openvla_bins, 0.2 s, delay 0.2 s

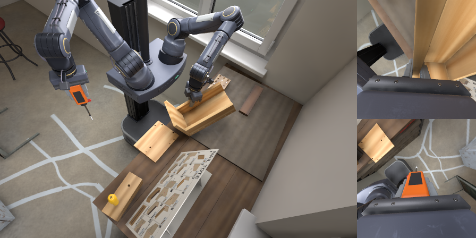R -383 -93 748, -9 53 84, -92 28 -28, 42. L 67 -88 1068, -12 55 83, 32 81 -49, 16. Base. Camera 970, 9 -53 -84

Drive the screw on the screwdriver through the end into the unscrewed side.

128 128 128 128 128 128 74 139 130 139 116 102 143 1 128 128 128
